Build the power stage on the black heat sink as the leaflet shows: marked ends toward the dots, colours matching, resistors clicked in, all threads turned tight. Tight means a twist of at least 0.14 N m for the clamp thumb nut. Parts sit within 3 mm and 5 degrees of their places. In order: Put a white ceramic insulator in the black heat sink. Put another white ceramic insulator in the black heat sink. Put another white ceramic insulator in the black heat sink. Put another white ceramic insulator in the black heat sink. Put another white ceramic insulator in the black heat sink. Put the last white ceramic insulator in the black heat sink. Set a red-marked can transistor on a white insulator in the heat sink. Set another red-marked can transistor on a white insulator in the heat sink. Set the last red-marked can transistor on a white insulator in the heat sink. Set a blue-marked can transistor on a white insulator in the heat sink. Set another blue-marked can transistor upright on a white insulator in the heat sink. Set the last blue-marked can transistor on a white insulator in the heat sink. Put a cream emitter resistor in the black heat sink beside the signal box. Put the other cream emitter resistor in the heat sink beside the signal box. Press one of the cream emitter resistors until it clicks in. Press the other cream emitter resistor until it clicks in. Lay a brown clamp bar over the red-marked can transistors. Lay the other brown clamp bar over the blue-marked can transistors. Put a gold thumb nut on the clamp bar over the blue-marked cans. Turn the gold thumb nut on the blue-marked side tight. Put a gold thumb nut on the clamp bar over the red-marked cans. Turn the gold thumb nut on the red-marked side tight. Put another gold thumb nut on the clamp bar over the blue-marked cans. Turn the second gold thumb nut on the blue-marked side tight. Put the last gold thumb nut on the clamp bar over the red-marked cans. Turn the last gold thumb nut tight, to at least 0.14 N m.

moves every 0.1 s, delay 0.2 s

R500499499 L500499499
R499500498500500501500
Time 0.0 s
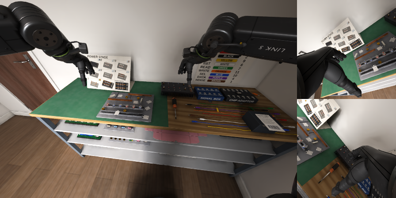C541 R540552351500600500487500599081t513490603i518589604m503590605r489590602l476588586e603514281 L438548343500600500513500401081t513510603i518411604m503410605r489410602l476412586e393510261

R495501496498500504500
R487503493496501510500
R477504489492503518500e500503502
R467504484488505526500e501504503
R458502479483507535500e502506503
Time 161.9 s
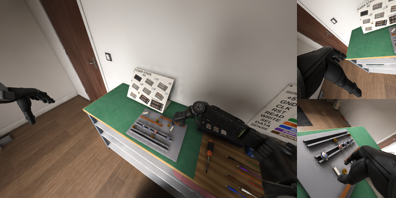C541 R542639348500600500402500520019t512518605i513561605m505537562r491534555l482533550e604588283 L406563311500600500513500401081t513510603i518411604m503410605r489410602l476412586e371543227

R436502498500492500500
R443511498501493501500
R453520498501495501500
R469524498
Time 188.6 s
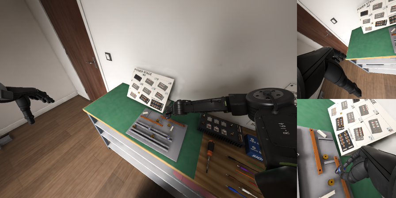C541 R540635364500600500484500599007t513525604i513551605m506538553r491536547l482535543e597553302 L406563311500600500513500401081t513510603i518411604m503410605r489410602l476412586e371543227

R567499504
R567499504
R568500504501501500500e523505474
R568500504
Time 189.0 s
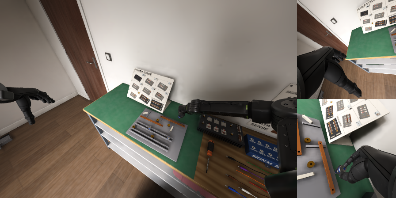C541 R562636366500600500484500599007t513525604i513551605m506538553r491536547l482535543e608554292 L406563311500600500513500401081t513510603i518411604m503410605r489410602l476412586e371543227

R567500504
R567499504500501500500e513505482
R567498504
R567499504
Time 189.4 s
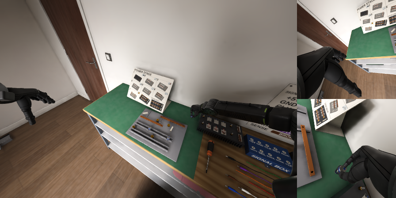C541 R585636367500600500485500599007t513525604i513551605m506538553r491536547l482535543e614555284 L406563311500600500513500401081t513510603i518411604m503410605r489410602l476412586e370544227

R566500504
R562506504501501499500
R555512504
R538517502
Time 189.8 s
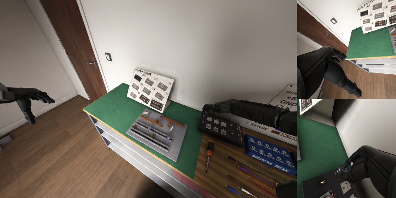C541 R607636369500600500486500599007t513525604i513551605m506538553r491536547l482535543e617558280 L406563311500600500513500401081t513510603i518411604m503410605r489410602l476412586e370543227

R521518501
R509515500
R503511499
hold
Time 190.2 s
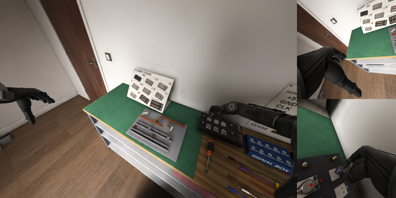C541 R617642370500600500487500599007t513525604i513551605m506538553r491536547l482535543e615563282 L406563311500600500513500401081t513510603i518411604m503410605r489410602l476412586e370543227

R500502499
R500501499
hold
hold
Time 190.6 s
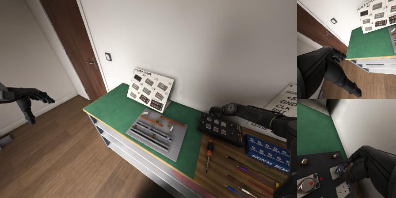C541 R618644370500600500487500599007t513525604i513551605m506538553r491536547l482535543e615564282 L406563311500600500513500401081t513510603i518411604m503410605r489410602l476412586e370543227

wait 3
R499498498
R498498498
hold
hold
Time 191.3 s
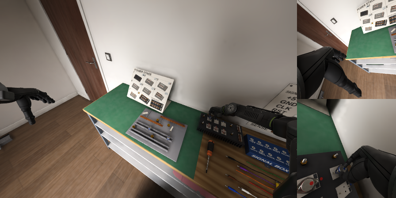C541 R618644370500600501487500599007t513525604i513551605m506538553r491536547l482535543e615564282 L406563311500600500513500401081t513510603i518411604m503410605r489410602l476412586e370543227

hold
R499500499500498501500
R499501499500497501500
R500501499500497501500
R500500500500497500500
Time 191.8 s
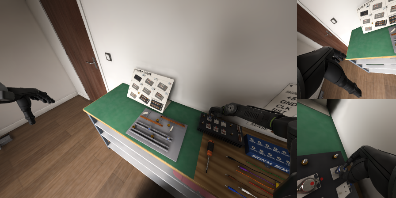C541 R617644370500600500486500599007t513525604i513551605m506538553r491536547l482535543e615565282 L406563311500600500513500401081t513510603i518411604m503410605r489410602l476412586e370543227

hold
R500500499
hold
R500499499
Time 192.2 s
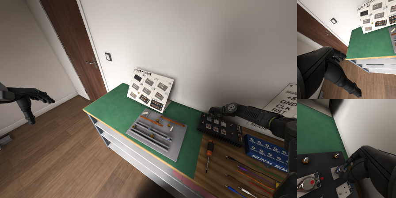C541 R617645370500600500483500598007t513525604i513551605m506538553r491536547l482535543e614566283 L406563311500600500513500401081t513510603i518411604m503410605r489410602l476412586e370543227

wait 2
R500500499500501500500
R500501499500502500500
R500502499
R500504499
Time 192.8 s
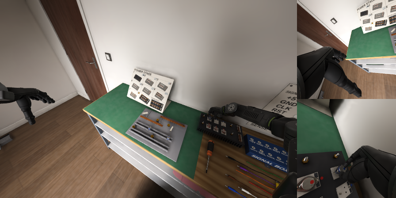C541 R617645370500600500484500599007t513525604i513551605m506538553r491536547l482535543e614566283 L406563311500600500513500401081t513510603i518411604m503410605r489410602l476412586e370543227

R500505499
R499505499
R499504499
hold
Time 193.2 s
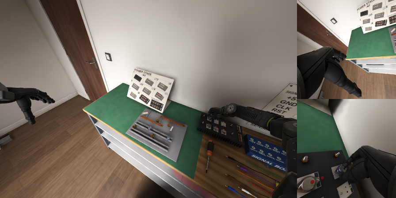C541 R618647370500600500484500599007t513525604i513551605m506538553r491536547l482535543e613567283 L406563311500600500513500401081t513510603i518411604m503410605r489410602l476412586e370543227

R500501499
hold
hold
hold
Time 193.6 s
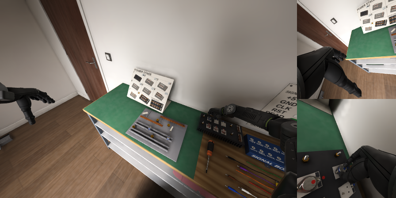C541 R617648370500600500484500599007t513525604i513551605m506538553r491536547l482535543e613567284 L406563311500600500513500401081t513510603i518411604m503410605r489410602l476412586e370543227

Rt501509498i501492498
Rt500503499i500497499
Rt500499500i500501500
Rt500499500i500501500
Rt500498500i500502500
Rt500498500i500502500
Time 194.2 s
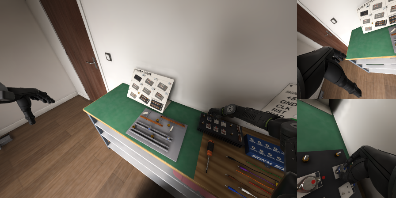C541 R617648370500600500484500599009t513524604i513553605m506538553r491536547l482535543e613567284 L406563311500600500513500401081t513510603i518411604m503410605r489410602l476412586e370543227

Rt500494500i500506500m500500501r500499501l500500501
Rt500496500i500506500m500501503r500499503
Rt500497500m500498506r500499506l500499503
Rm500499506r500499505l501498505
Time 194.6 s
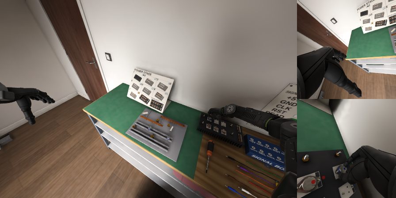C541 R617648370500600500484500599015t513520604i513557605m506538554r491535547l482535543e613567283 L406563311500600500513500401081t513510603i518411604m503410605r489410602l476412586e370543227

Ri500501500m500499506
Rr500500502l500500503
R500498499r500500502l500500501
R500494499l500500501
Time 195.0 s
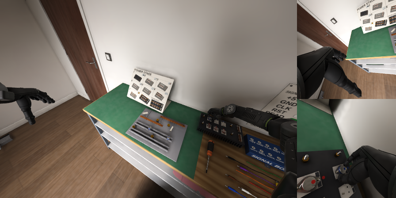C541 R617648370500600500484500599018t513519604i513560605m506537561r492534553l482533548e613567283 L406563311500600500513500401081t513510603i518411604m503410605r489410602l476412586e370543227

R499488499r500500502l500500501
R495481498500499500500
R489475497500497500500e506481496
R472477495500491500500l501500501e506482495
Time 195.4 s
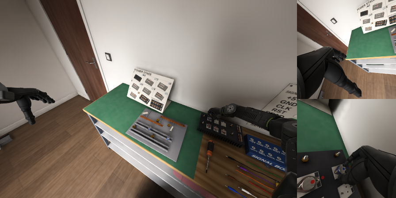C541 R617645370500600500484500599018t513518604i513560605m506537562r492534555l482533549e614565282 L406563311500600500513500401081t513510603i518411604m503410605r489410602l476412586e370543227

R455483492500485500500
R440491490500481500500
R434495489500478500500
R430498489500477500500
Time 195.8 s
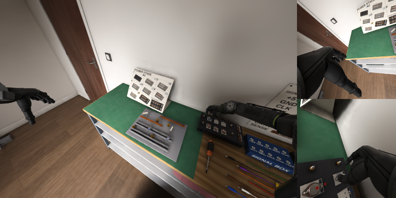C541 R607639369500600500473500596018t513518604i513560605m506537562r492534555l482533550e616560281 L406563311500600500513500401081t513510603i518411604m503410605r489410602l476412586e370543227

R429499488500477500500e493498511
R429499488500477500500e490498515
R429499488499477501500e487500518
R430499488499477501500e485502520
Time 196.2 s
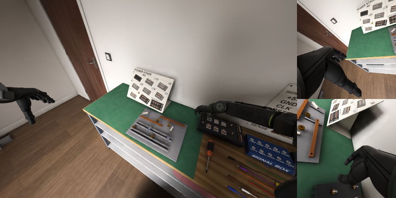C541 R584638365501600500449500586018t513518604i513560605m506537562r492534556l482533550e614559284 L406563311500600500513500401081t513510603i518411604m503410605r489410602l476412586e370543227

R430499489500477501500e482503522
R430499489500477500500e479504524
R430499488500477500500e476505526
R431500488500477501500e473506527
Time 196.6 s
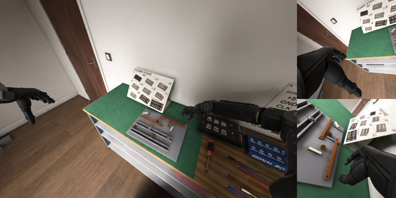C541 R561638362500600500428500569018t513518604i513560605m506537562r492534556l482533550e609560290 L406563311500600500513500401081t513510603i518411604m503410605r489410602l476412586e370543227

R431499488500477501500
R431499489500477501500
R431499489500477500500
R431499488500477500500
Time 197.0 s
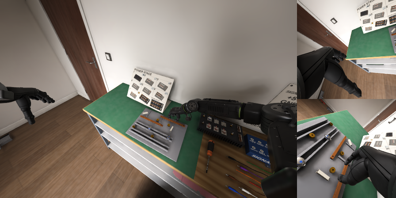C541 R537638359500600500412500548018t513518604i513560605m506537562r492534556l482533550e600561299 L406563311500600500513500401081t513510603i518411604m503410605r489410602l476412586e371543227

R432501488500477500500e456510525
R437510489500479501500e455515521
R446519491500482501500e455520517
R464524493500488501500
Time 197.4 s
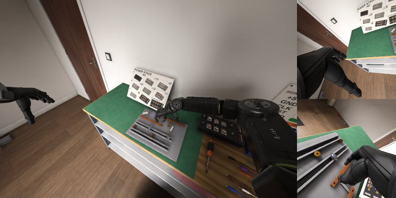C541 R514638355501600500403501522018t513518604i513560605m506537562r492534556l482533550e586565308 L406563311500600500513500401081t513510603i518411604m503410605r489410602l476412586e371543227

R481523496
R494517498
R499512498
R501507499
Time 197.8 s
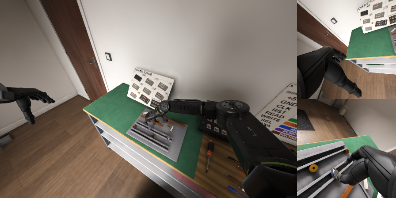C541 R502646353500600500400500509018t513518604i513560605m506537562r492534556l482533550e577572310 L406563311500600500513500401081t513510603i518411604m503410605r489410602l476412586e371543226

hold
hold
hold
hold
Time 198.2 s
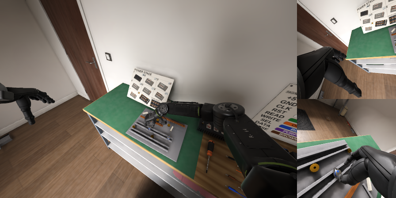C541 R502649353500600500400500509018t513518604i513560605m506537562r492534556l482533550e576573310 L406563311500600500513500401081t513510603i518411604m503410605r489410602l476412586e371543227

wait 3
R502500499
R503500499
hold
hold
R501499499
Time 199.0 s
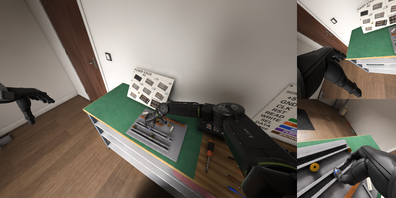C541 R502649353500600500400500509018t513518604i513560605m506537562r492534556l482533550e576573310 L406563311500600500513500401081t513510603i518411604m503410605r489410602l476412586e371543227

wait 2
R501505500
R501510501500499500500
R501514501
R500515500
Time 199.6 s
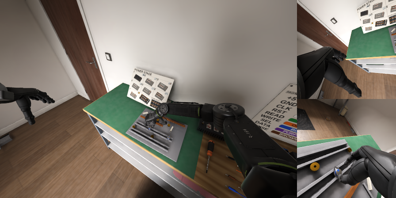C541 R502650354500600500400500509018t513518604i513560605m506537562r492534556l482533550e576574310 L406563311500600500513500401081t513510603i518411604m503410605r489410602l476412586e371543227

R500512499
R501509499
R501504499
hold
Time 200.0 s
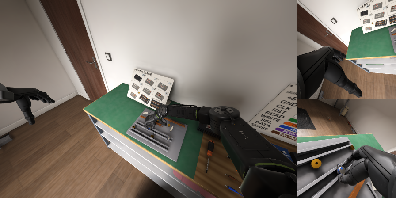C541 R502655354500600500400500508018t513518604i513560605m506537562r492534556l482533550e574578309 L406563311500600500513500401081t513510603i518411604m503410605r489410602l476412586e371543226

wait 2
Rt500504500i500496500
hold
Rt500504500i500496500
Rt500504500i500496500
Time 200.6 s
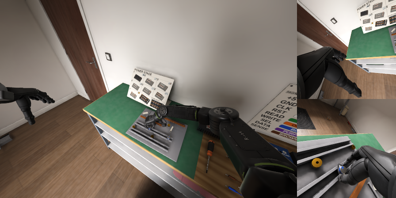C541 R502655354500600500400500508014t513521604i513558605m506537562r492534556l482533550e574578309 L406563311500600500513500401081t513510603i518411604m503410605r489410602l476412586e371543227

Ri500496500
Rt500503500i500496500
Rt500503500i500495500
Rt500501500i500498500
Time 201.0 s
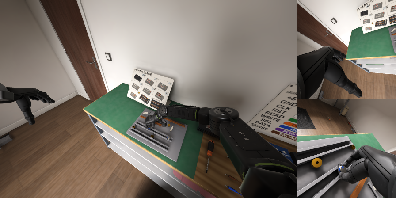C541 R502655354500600500400500508009t513524604i513554606m506537562r492534556l482533550e574578309 L406563311500600500513500401081t513510603i518411604m503410605r489410602l476412586e371543227

Rt501506498i501494498m499500499r500500499l500500499
Rt501510497i502490496m500500497r500500497l500500498
Rt501512496i502489496
Rm500500497l500500498
Rm500500497r500500498l501500498
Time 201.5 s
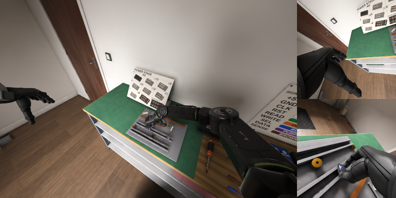C541 R502655354500600500400500508007t513525604i513552605m506537560r492534553l482533548e574578309 L406563311500600500513500401081t513510603i518411604m503410605r489410602l476412586e371543227

Rr500500498
Rm500500497r500500498l500500498
hold
Rt501511497m500500498r500500498l500500498
R501495499m500500498r500500498
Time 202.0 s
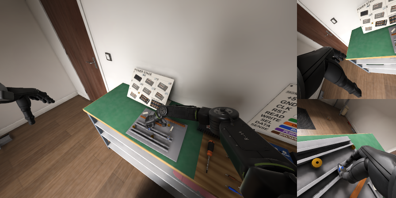C541 R502655354500600500400500508007t513526604i514552605m506537556r492534551l482533546e574578309 L406563311500600500513500401081t513510603i518411604m503410605r489410602l476412586e371543227

R501489499
R501479499
R502470499m500501499r500501499l500501499e507480504
R506459499500503500500e514471503
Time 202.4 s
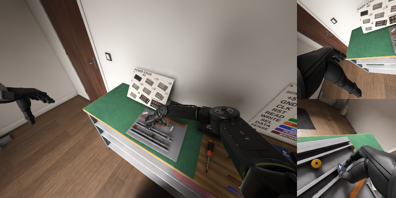C541 R502652354500600500400500508007t513525604i514552605m506537554r492534549l482533544e575576310 L406563311500600500513500401081t513510603i518411604m503410605r489410602l476412586e371543226

R511453499500507500500e520466501
R520460499500513500500e528468495
R528473499500518500500r500501499l500501499e529473492
R534487500500522500500e529477489
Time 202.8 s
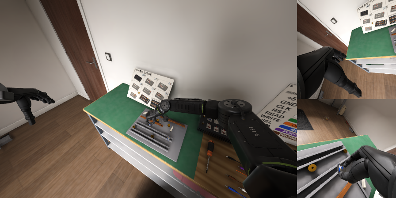C541 R505639354500600500401500515007t513525604i514552605m506538553r492534548l482534543e582566310 L406563311500600500513499401081t513510603i518411604m503410605r489410602l476412586e371543226

R537494500500523500500e527479488
R537498500500524500500e524481488
R537499500500524500500e520483489
R536500499500524501500e521485487
